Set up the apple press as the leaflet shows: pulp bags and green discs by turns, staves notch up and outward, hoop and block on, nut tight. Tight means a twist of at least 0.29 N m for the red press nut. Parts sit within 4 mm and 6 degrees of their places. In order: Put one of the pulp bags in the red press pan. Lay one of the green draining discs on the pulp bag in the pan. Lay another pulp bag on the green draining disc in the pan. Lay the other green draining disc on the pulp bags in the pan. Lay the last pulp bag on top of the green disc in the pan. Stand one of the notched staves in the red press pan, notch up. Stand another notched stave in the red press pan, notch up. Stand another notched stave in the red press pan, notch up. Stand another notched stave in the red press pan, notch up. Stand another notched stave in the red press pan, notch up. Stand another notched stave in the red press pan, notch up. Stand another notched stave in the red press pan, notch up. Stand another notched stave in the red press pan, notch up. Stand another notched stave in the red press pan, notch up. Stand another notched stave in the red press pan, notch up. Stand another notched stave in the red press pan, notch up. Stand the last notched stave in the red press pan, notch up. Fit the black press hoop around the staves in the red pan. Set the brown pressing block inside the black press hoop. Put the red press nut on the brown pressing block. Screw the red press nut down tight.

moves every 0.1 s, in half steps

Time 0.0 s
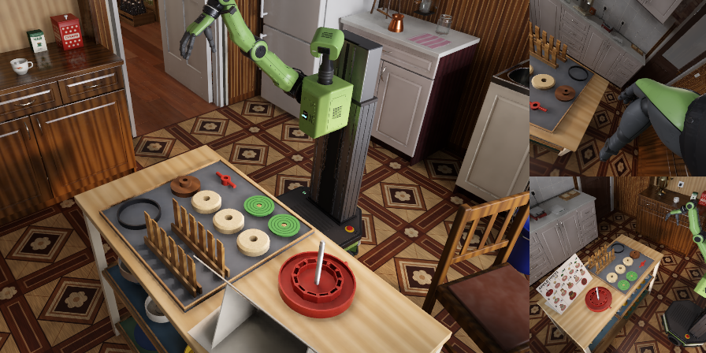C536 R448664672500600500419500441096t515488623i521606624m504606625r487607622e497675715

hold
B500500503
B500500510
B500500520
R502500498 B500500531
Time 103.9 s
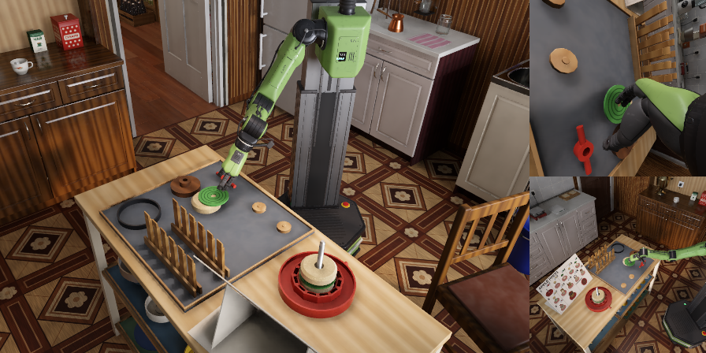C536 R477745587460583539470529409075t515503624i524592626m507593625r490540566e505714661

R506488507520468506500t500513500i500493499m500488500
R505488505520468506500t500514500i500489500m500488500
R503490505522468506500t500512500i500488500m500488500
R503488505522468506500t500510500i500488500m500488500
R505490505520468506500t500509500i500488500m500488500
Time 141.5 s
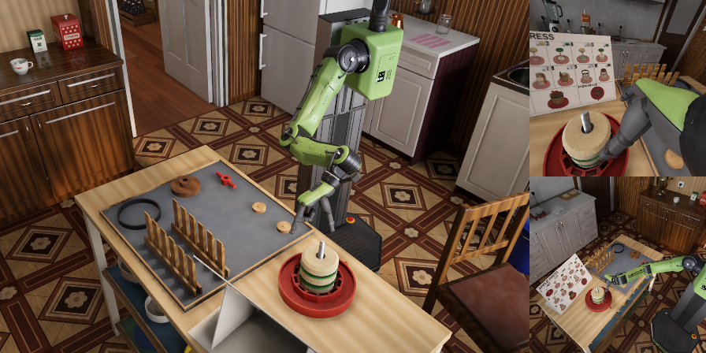C536 R544725500503589455402495483072t515488623i516606624m506544575r490539569e536707590

R496496499503496504500t500515502i500486502
R489488496508492509500t500517502i499483502
R480480492513486514500i500486500
R473474489518482519500t500510500i500490500
R469470490521480520500t500510500i500490500
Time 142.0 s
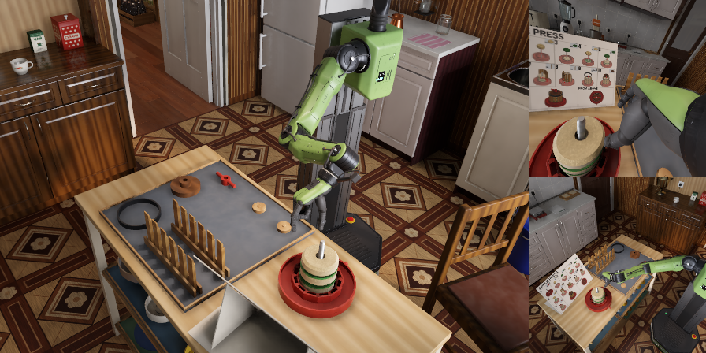C536 R540721499498593463405488473044t515506625i515586625m506543574r490540566e535704588

R470470492523480520500t500511500i500488500
R468470492523480520500t500510500i500489500
R466470495523480520500t500509500i500489500
R466468495523480520500t500509500i500494500
R465468497523480520500t500499499i500498499
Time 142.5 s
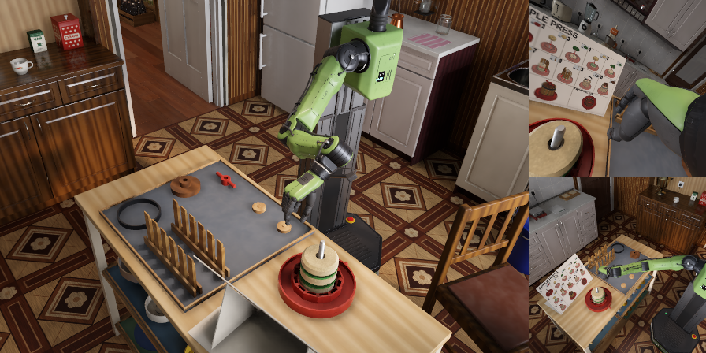C536 R530713498485597483416479451020t515522625i516570626m506543574r490540566e534698584

R465466499524480519500t500505498i500492498m500500499r500500499
R464468501524480517500t500503500i500498500m500501500r499500500
R462466502524482517500t500508499i500494499m500500499r500500499
R462466502524482517500t501513497i501489497m500500497r500500497
R460466504526480517500t500499500i500501500m500500501r500500501
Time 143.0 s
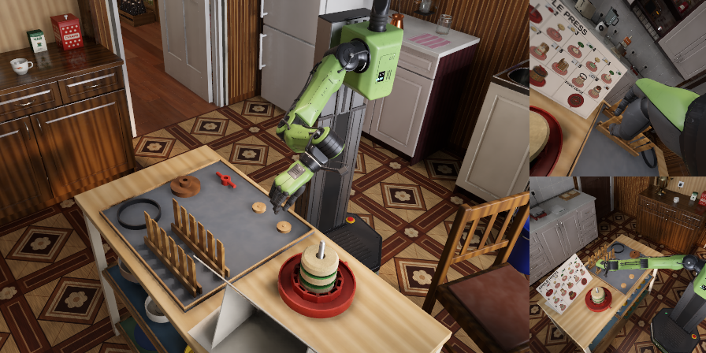C536 R519704499471596501429479432005t516532622i516560623m506543572r490540564e532692581

R460466506526480517500t499496501
R461466508526482515500t499494502i499508502
R459466509526482515500
R457466511528480515500
R457466511528480515500
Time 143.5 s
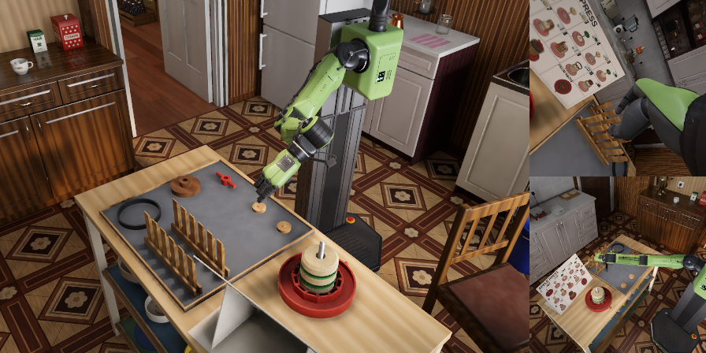C536 R508695501456588518445489417015t515526624i515568625m506544574r490540566e530685580

R464468512523484512500
R471474510518488508500
R483484508511492506500
R493494504
hold
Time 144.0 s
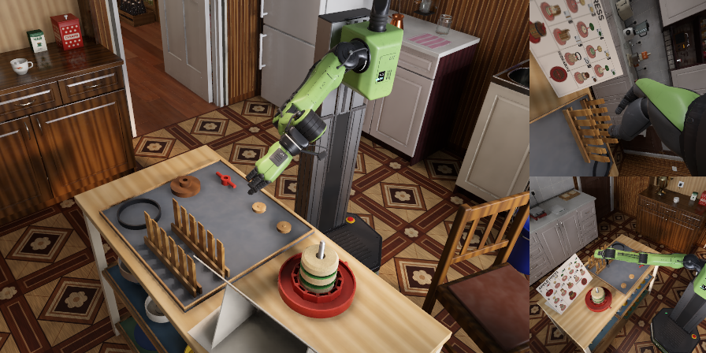C536 R502690503450583524452496412015t515526624i515568625m506544574r490540566e529682579

R500500500
hold
B500500495
B500500483
B500500466
R496500503 B500500450
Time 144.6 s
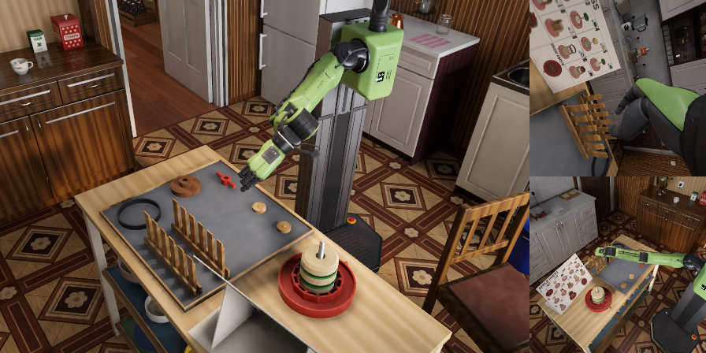C536 R494690508451583526448496414015t515526624i515568625m506544574r490540566e524682583

R495500503500500500500 B500500438
B500500431
R498498500 B500500429
B500500431
B500500438
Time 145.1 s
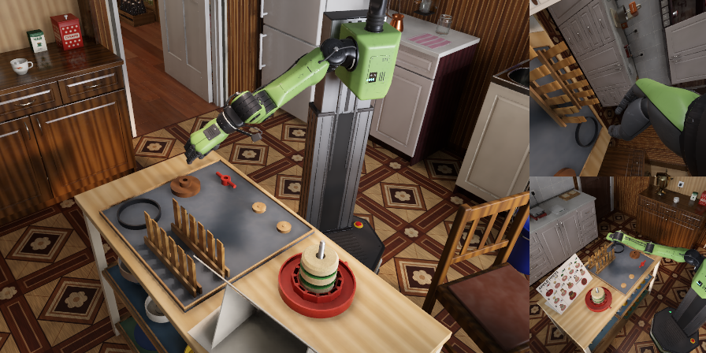C536 R458690536458583536431496428015t515526624i515568625m506544575r490540566e502681604

B500500448
R504500499 B500500463
B500500481
R505500497 B503500495
R505500497 B512500503
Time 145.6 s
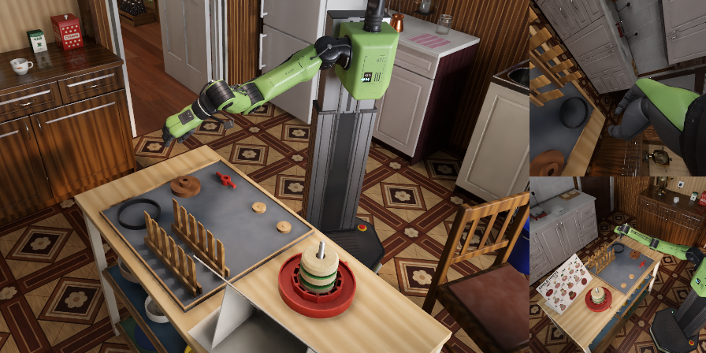C536 R439690557463583541422496438015t515526624i515568625m506544575r490540566e494682616

B525500505
B538500506
B549500507
B557501508
B562501509
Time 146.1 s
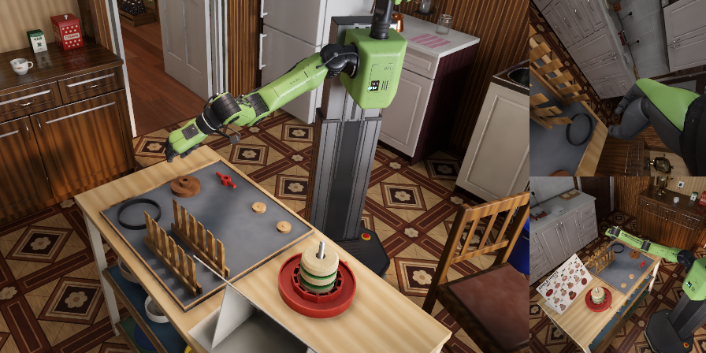C536 R445690533462583540423496436015t515526624i515568625m506544575r490540566e498682593

B566501508
B567500508
B566501508
B560501509
B553500507
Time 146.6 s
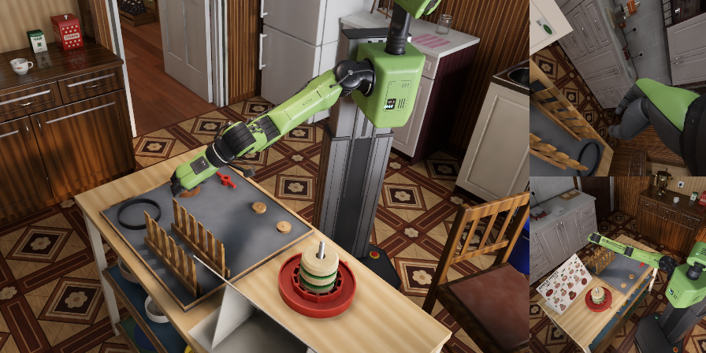C536 R456691494461583539425496434015t515526624i515568625m506544575r490540566e507682556

B544500504
B533500504
B521500504
hold
hold
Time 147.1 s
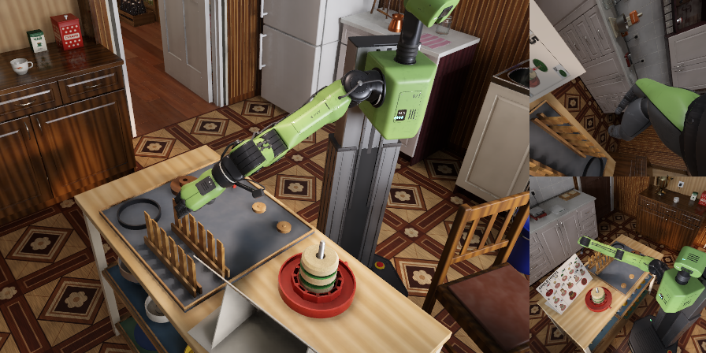C536 R461691477460583539426496433015t515526624i515568625m506544575r490540566e510682540

hold
hold
hold
hold
hold
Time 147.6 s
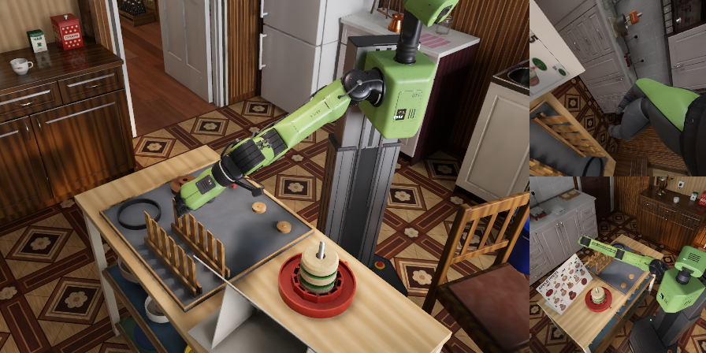C536 R460690478460583539426496433015t515526624i515568625m506544575r490540566e510682541

hold
R500500502
R500508500e500508500
R502522498e500522500
R500536500e500536500
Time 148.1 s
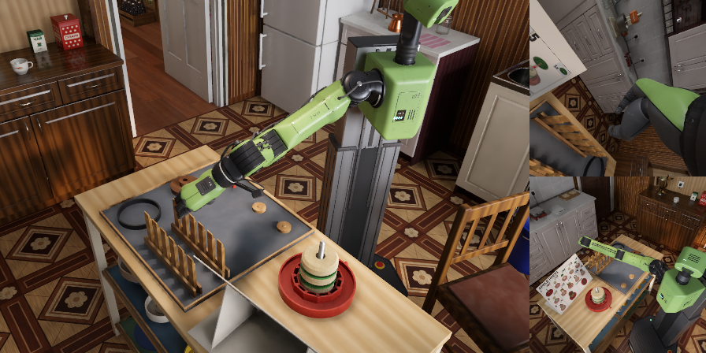C536 R460692478460583539426496433015t515526624i515568625m506544575r490540566e510684541

R500548500e500546500
R500554502e500550502
R500552500e500548502
R500548500e500546500
R500544502e500544500
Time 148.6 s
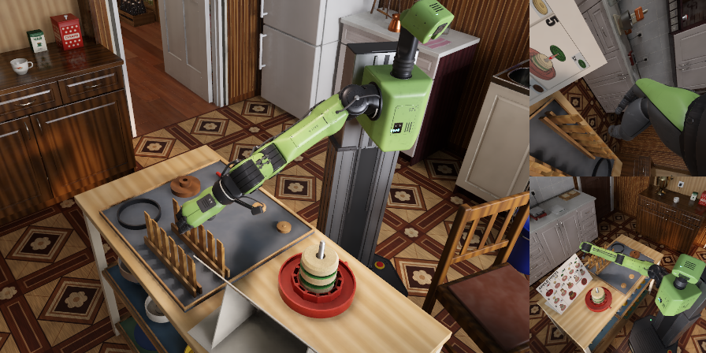C536 R460706478460583539426496433015t515526624i515568625m506544575r490540566e510696541

R502546502e500546500
R500544500e500546500
R500546500e500546500
R500546500e500546500
R502538502e500544500
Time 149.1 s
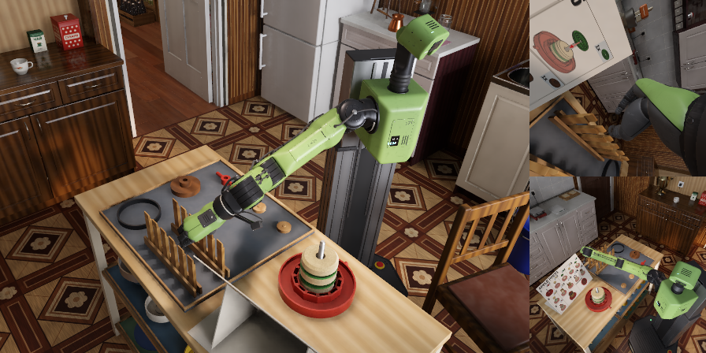C536 R460718478460583539426496433015t515526624i515568625m506544575r490540566e510708541

R502524502e500532498
hold
R500500500
R500500500
hold
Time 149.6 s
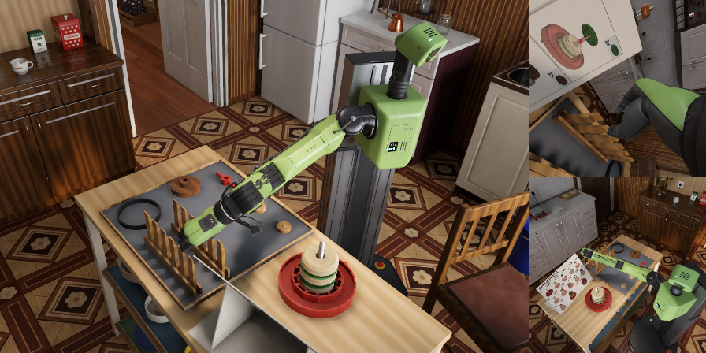C536 R460721478460583539426496433015t515526624i515568625m506544575r490540566e510712541

hold
hold
hold
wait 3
R501522496
R500546492500502500500
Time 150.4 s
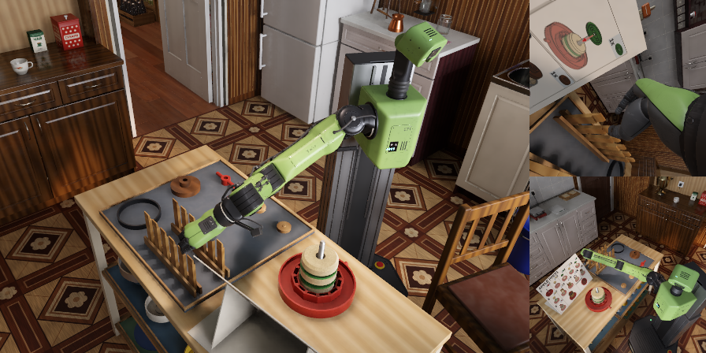C536 R460722478460583539426496433015t515526624i515568625m506544575r490540566e511713541

R501558494
R501556496500504500500
R502550498
R502542500500502500500
R500524500
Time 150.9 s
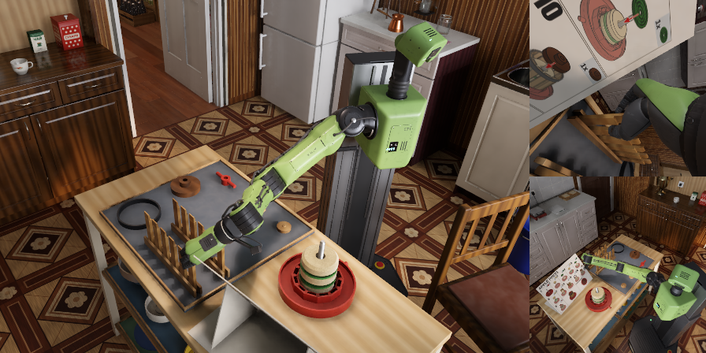C536 R461737477461583540424496435015t515526624i515568625m506544574r490540566e512718542

hold
hold
Rt500505500i499497500
Rt500506500i500496500
Ri500496500
Rt500504500i500495500
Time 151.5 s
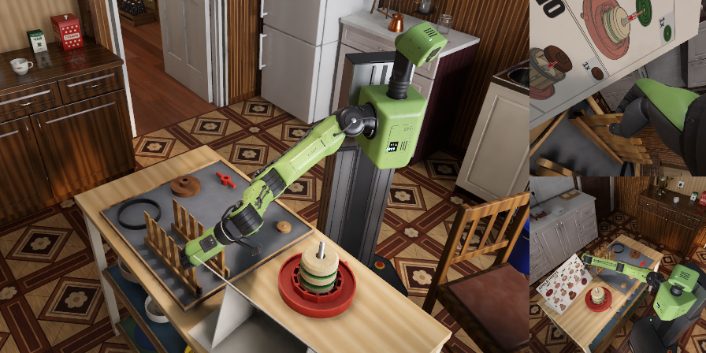C536 R460737477461583540424496435008t515531624i515564625m506544574r490540566e512718543

Rt500504500i500496500
Rt500504500i500495500
Rt500504500i501495500
Rt500504500i501495500
Rt500505500i500500499
